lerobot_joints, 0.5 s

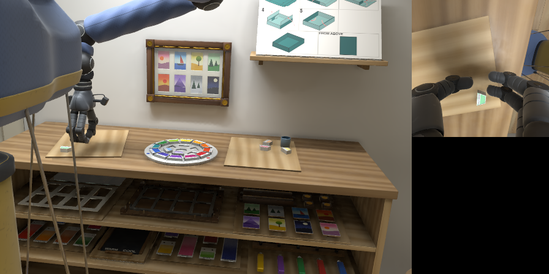R joints 83 20 -112 115 -70 -16 5, 551 1 849, -1 0 -100, -100 2 1, 27, tips 0 -25 158, 15 24 160, -15 24 160. Torso joints 830. Base. Camera -689 -570 1263, 95 12 -29, 13 -99 3
{"j1.pos": 82.8, "j2.pos": 20.1, "j3.pos": -112.0, "j4.pos": 115.1, "j5.pos": -70.4, "j6.pos": -15.7, "j7.pos": 4.6, "grip.pos": 18, "thumb_x.pos": 0.0, "thumb_y.pos": -25.3, "thumb_z.pos": 158.5, "index_x.pos": 15.2, "index_y.pos": 24.2, "index_z.pos": 160.3, "middle_x.pos": -15.2, "middle_y.pos": 23.9, "middle_z.pos": 159.9, "t1.pos": 830.2, "forward.pos": 0.0, "left.pos": 0.0, "turn_left.pos": 0.0}

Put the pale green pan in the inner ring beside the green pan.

{"j1.pos": 81.0, "j2.pos": 12.8, "j3.pos": -111.2, "j4.pos": 110.9, "j5.pos": -71.2, "j6.pos": -16.8, "j7.pos": 8.1, "grip.pos": 18, "thumb_x.pos": 0.0, "thumb_y.pos": -25.0, "thumb_z.pos": 158.6, "index_x.pos": 15.2, "index_y.pos": 24.4, "index_z.pos": 160.2, "middle_x.pos": -15.2, "middle_y.pos": 24.1, "middle_z.pos": 159.9, "t1.pos": 830.1, "forward.pos": 0.0, "left.pos": 0.1, "turn_left.pos": 0.0}
